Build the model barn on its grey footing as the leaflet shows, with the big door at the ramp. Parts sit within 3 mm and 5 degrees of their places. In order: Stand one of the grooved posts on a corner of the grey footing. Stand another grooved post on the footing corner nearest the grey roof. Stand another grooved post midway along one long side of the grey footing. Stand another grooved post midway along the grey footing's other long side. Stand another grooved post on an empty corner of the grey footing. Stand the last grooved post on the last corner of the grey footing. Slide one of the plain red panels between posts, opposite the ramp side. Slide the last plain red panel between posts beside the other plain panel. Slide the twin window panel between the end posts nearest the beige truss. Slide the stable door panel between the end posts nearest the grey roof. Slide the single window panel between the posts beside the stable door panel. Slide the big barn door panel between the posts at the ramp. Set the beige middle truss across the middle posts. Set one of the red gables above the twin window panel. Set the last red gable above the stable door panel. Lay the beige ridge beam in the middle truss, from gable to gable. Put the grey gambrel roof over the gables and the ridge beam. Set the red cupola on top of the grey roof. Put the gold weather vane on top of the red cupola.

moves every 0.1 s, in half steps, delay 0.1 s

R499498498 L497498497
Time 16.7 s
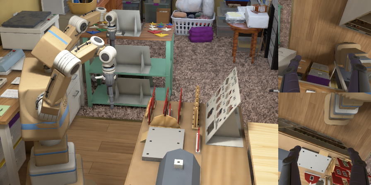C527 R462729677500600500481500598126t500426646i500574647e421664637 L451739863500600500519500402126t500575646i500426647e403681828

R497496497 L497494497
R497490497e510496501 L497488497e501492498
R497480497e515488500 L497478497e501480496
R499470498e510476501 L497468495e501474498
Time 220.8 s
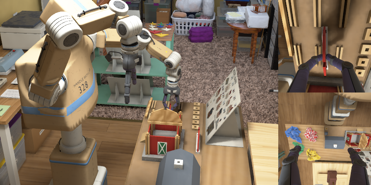C527 R492661568500600500515500599126t500426646i500574647e440597547 L540776736494600500600506492003t500511647i500491648e498673738

Lt500477486i500533478
Lt500478487i500532479
Li500533479
Lt500479488
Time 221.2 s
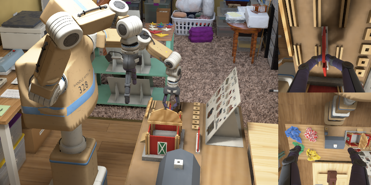C527 R492661568500600500515500599126t500426646i500574647e440597547 L540776736494600500600506492000t500509645i500493646e498673738

L497492497
L497474497
L496454499
L497440497500496500500
L495430490500492500500
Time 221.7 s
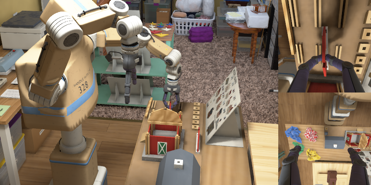C527 R492661568500600500515500599126t500426646i500574647e440597547 L540771736495600500600505492000t500509645i500493646e498670740

L493426481500482500500
L491426472499472502500
L491436466499468502500
L490442464501464502500
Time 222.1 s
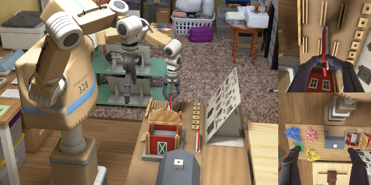C527 R492661568500600500515500599126t500426646i500574647e440597547 L539757732495600500600505505000t500509645i500493646e496661745

L490450464499462502500
L492452462499462502500
L490456464499464502500e505474489
Re506500500 L490454462500464500500e505460485
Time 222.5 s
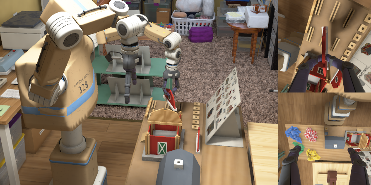C527 R492661568500600500515500599126t500426646i500574647e440597547 L538746725495600498595506532000t500509645i500493646e495656745

L490456464500464500500e505466483
L490458464499462502500e505478485
L492468464499462502500e505478485
L490478464500462500500e505480485
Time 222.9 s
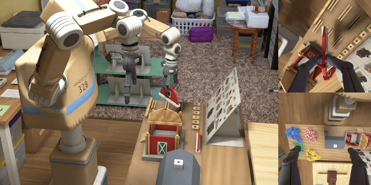C527 R492661568500600500515500599126t500426646i500574647e440597547 L537737717495600497582506557000t500508645i500493646e495649744

L490492464500464500500
L490502464499464502500
L490502464499464502500
L490498464498462499500e509504484
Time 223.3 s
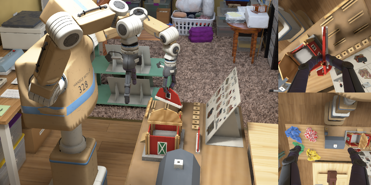C527 R492661568500600500515500599126t500426646i500574647e440597547 L535736708496600496561506579000t500508645i500493646e497648741

L490498464498462499500e506494485
L490496464500464500500
L490496464500464500500
L491498466500464500500
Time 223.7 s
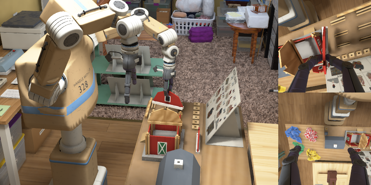C527 R492661568500600500515500599126t500426646i500574647e440597547 L534735702497600495539506592000t500508645i500493646e498647739

L492496471498466499500
L493498475498474499500
L494502486500486500500
L495504494
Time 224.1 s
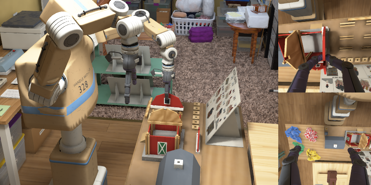C527 R492661568500600500515500599126t500426646i500574647e441597547 L533736695499600494516506598000t500508645i500493646e499648737

L498504499
L498502499
L498500499
hold
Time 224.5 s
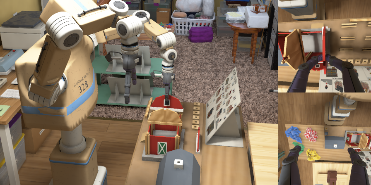C527 R492661568500600500515500599126t500426646i500574647e440597547 L533737694499600494514506599000t500508645i500493646e499649736

hold
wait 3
L498496501
hold
L496498501
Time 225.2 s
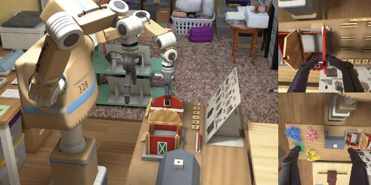C527 R492661568500600500515500599126t500426646i500574647e440597547 L533737695499600494515506599000t500508645i500493646e499649736

hold
hold
L499490498
L499484496501500498500
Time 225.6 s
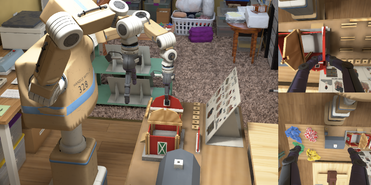C527 R492661568500600500515500599126t500426646i500574647e440597547 L533737695499600494515506599000t500508645i500493646e499649736

hold
L496494499
hold
hold
hold
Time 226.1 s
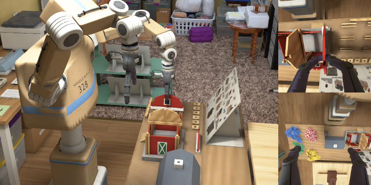C527 R492661568500600500515500599126t500426646i500574647e440597547 L533736694500600494515506599000t500508645i500493646e499648736

L498500499
L498504499
L496508501
L496512501
L496512499
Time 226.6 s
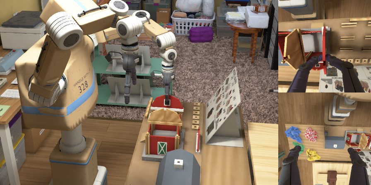C527 R492661568500600500515500599126t500426646i500574647e440597547 L533737694500600494515506599000t500508645i500493646e499649736

L498512499
L498512499
L496510499
L496506499
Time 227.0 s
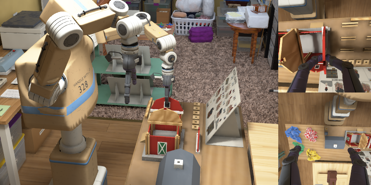C527 R492661568500600500515500599126t500426646i500574647e440597547 L533741695500600494515506599000t500508645i500493646e500651736

hold
hold
L498500499500498500500
hold
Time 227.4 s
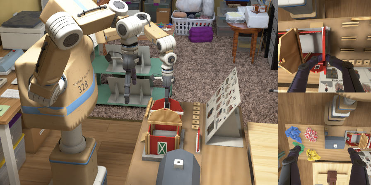C527 R492661568500600500515500599126t500426646i500574647e441597547 L533741694500600494514506599000t500508645i500492646e500652736

hold
Lt500484492i500526485
Lt500495498i500510496
Lt500501500i500499500
Lt500503500i500497500
Lt500504500i500495500
Lt500517500i500483499
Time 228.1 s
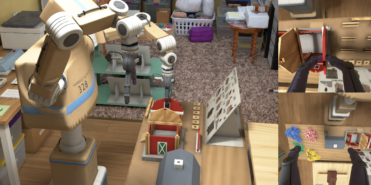C527 R492661568500600500515500599126t500426646i500574647e441597547 L533742694500600494514506599004t500511645i500490647e500652736

Li500484500
Lt500509500i500489500
hold
hold
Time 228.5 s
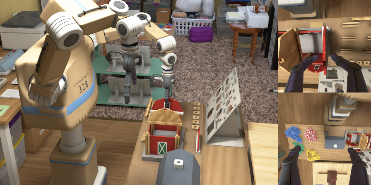C527 R492661568500600500515500599126t500426646i500574647e440597547 L533742694500600494514506599034t500526646i500475646e500652736

hold
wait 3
L496494499
L496482499
L496466501
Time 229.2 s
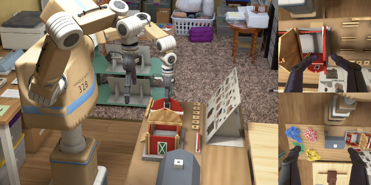C527 R492661568500600500515500599126t500426646i500574647e440597547 L533741694500600494514506599034t500526646i500475646e500652736

L498450501e494464498
L498442499e492448493
L497450497
L496464499
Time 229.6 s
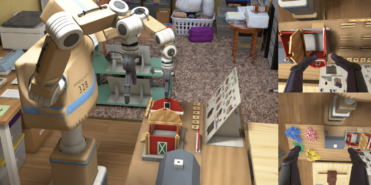C527 R492661568500600500515500599126t500426646i500574647e440597547 L533731694500600494514506599034t500526646i500475646e498645736

L498480499
hold
hold
hold
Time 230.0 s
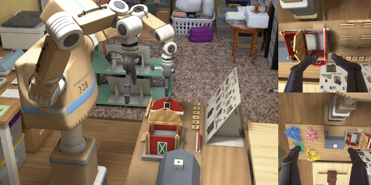C527 R492661568500600500515500599126t500426646i500574647e440597547 L533728694500600494514506599034t500526646i500475646e497642736

B500500499
B498501491
B494504476
B491507460
B488509448
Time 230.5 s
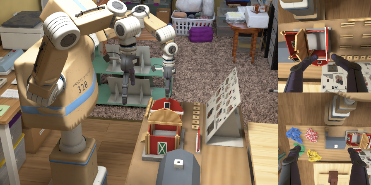C527 R487661566500600500520500598126t500426646i500574647e432597548 L534728690499600494519506598034t500526646i500475646e502642733

B486510438
B484511432
B485511433
B486510438
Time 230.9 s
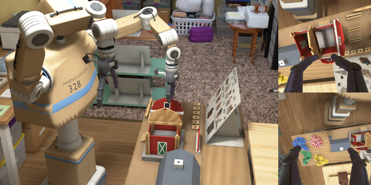C527 R469661560500600500536500593126t500426646i500574647e415597551 L536728675499600494534506594034t500526646i500475646e510642724

B488508447
B491506461
B494504477
B497502489
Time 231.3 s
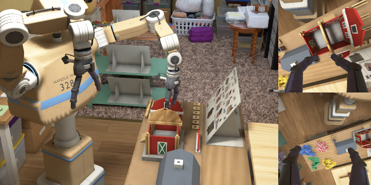C527 R452661558500600500550500587126t500426646i500574647e397597557 L536728660498600495549506587034t500526646i500475646e518642712

B497502485
B496504471
B493506456
B491507443
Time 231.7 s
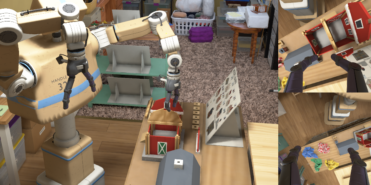C527 R446661557500600500555500583126t500426646i500574647e390597559 L536728655497600495554506584034t500526646i500475646e521642707

B490508436
B490509433
B490509434
B491508439
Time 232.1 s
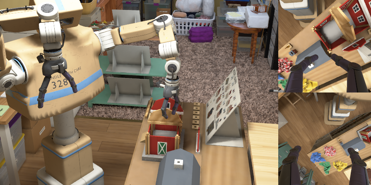C527 R426661557500600500570500572126t500426646i500574647e372597569 L532728637497600495568506573034t500526646i500475646e528642691

B492506450
B494505464
B497503481
hold
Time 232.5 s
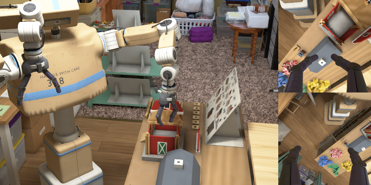C527 R410661560500600500580500560126t500426646i500574647e359597580 L527728622496600496579506562034t500526646i500475646e531642676

hold
hold
hold
L498498506500502500500i500501500
